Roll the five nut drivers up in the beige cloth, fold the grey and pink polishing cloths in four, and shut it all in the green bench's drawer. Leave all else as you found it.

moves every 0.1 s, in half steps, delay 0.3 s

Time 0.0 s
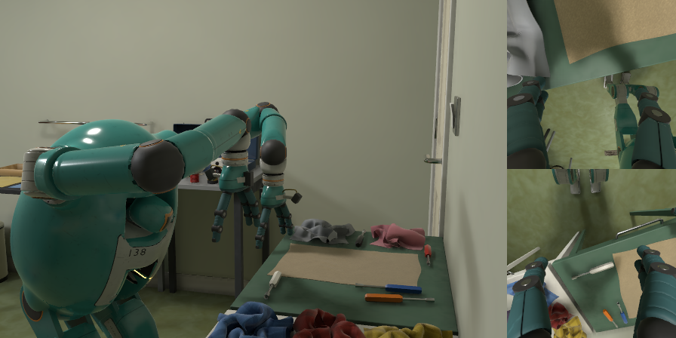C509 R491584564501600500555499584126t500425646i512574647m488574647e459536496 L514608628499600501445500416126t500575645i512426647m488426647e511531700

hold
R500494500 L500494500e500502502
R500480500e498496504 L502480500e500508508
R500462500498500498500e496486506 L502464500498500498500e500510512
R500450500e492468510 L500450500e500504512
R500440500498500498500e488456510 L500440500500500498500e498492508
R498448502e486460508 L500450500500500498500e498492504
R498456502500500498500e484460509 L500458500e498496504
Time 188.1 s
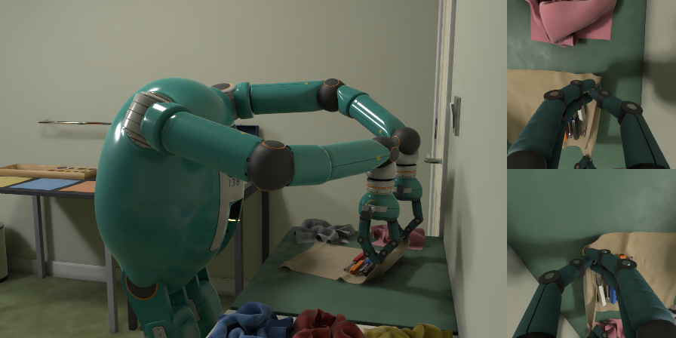C509 R570598555499600501414499551000t500493645i512500646m488505648e509538511 L596598599500600500586500450000t500505645i512497646m488496647e558512658

R491484506 L491484506
R491484506 L491484506
R491482506 L491482506
R491482504 L491482506
R491484504 L491484504
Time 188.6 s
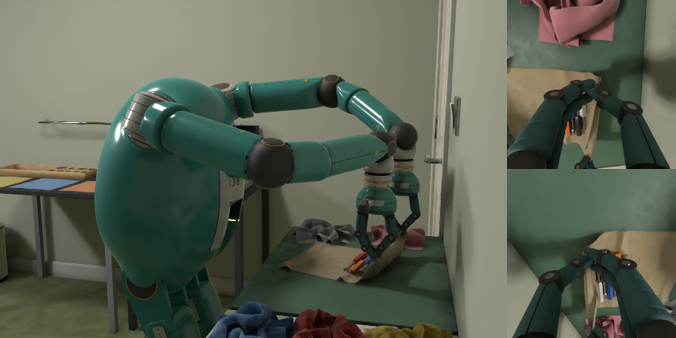C509 R568594556500600501414499551000t500493645i512500646m488505648e508537510 L594594601500600500586500450000t500505645i512497646m488496647e558509661

R493484505 L491486506
R495486504 L493488505
R495490504 L495490504
R496494501 L498494501
hold
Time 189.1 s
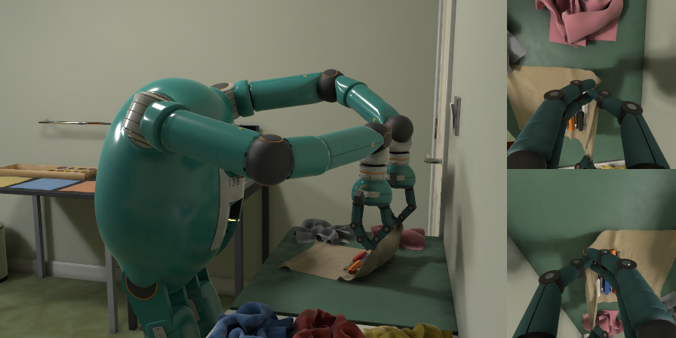C509 R566590557500600501414499551000t500493645i512500646m488505648e508535509 L592590602500600500586500450000t500505645i512497646m488496647e558506663

L500500500
hold
hold
hold
hold
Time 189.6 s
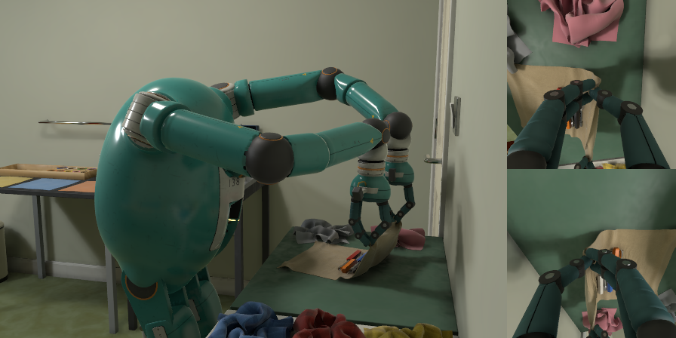C509 R565589557500600501414499551000t500493645i512500646m488505648e508534509 L591588602500600500586500450000t500505645i512497646m488496647e558504664

R500504500497500497500 L500504500499500498500
R498508501496500495500 L498508501499500496500
R496512501498500494500 L497512503496500495500
R496514501497500493500 L499514503495500493500
R498516501494500491500 L496516501495500493500
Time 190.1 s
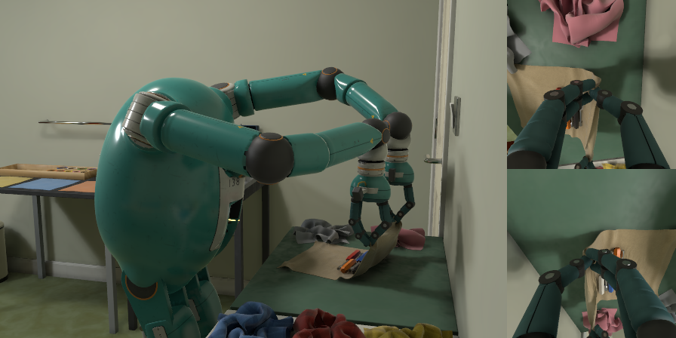C509 R565589558501600499414501551000t500493645i512500646m488505648e508535509 L591589602501600500586499450000t500505645i512497646m488496647e558504665

R496518501494498491500 L496516501494500491500
R496520501494500491500 L497518503494500490500
R496520501493500492500 L497520503494500490500
R495518504492500490500 L494520502494500491500
R493518505494500490500 L493518503494500491500
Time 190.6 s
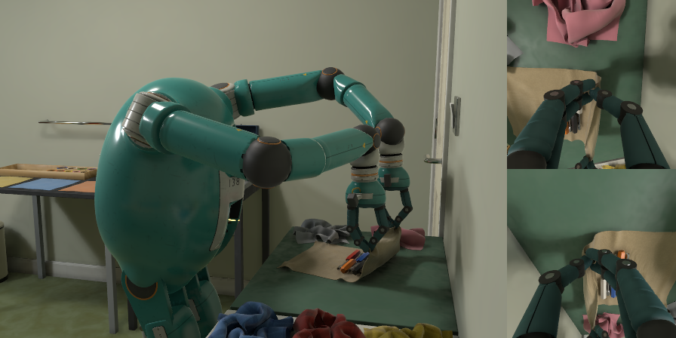C509 R565593558508600496414509550000t500493645i512500646m488505648e506537508 L590593603508600495586491450000t500505645i512497646m488496647e558504668

R491518504494500490500 L491518506494500491500
R489518504494500491500 L490516506494500491500
R488518507494500491500 L486518508494500490500e498490507
R486518508494500490500 L487516510494500490500
R486518508494500490500 L487516510494500491500
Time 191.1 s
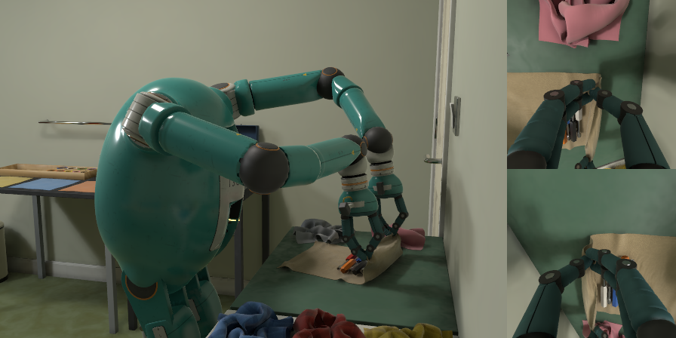C509 R563598559517598490415520549000t500493645i512500646m488505648e505540507 L589598604517598490585480451000t500505645i512497646m488496648e558504672

R486518508494500491500 L486516508494500491500
R488516509495500493500 L488516507496500491500
R490512506497500493500 L490512506497500493500
R491510506497500493500 L490510506496500495500
R493508503496500495500 L493508505497500497500
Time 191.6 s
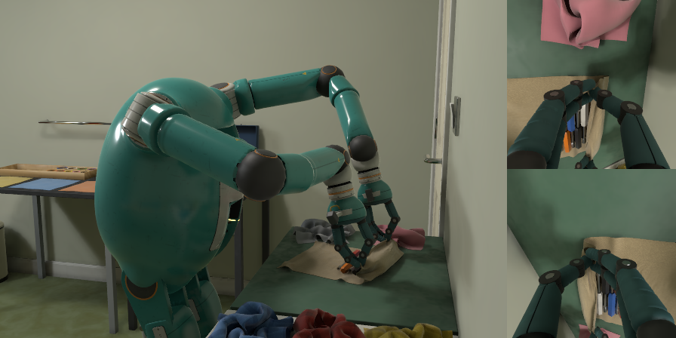C509 R559603561526595485417530548000t500493645i512500646m488505648e504543507 L585602606526595485583470452000t500505645i512497646m488496648e558503674

L496506501
R498502501
hold
L500498500
hold
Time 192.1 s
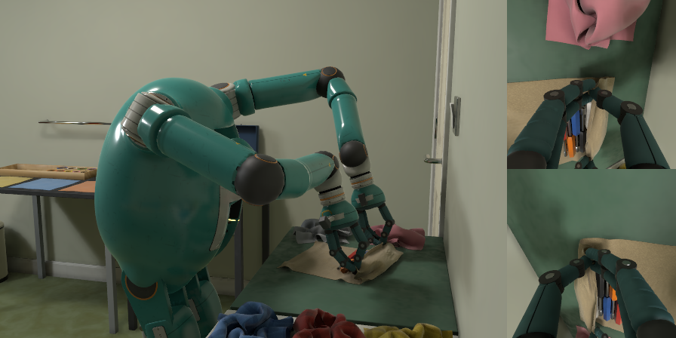C509 R558605562530594482419535547000t500493645i512500646m488505648e503544507 L584605607529594483581466453000t500505645i512497646m488496648e558504675

hold
R496500501 L497500503
R491500504 L491500506
R488500507 L487500510
R484500508 L485500510
R482500509 L485500510
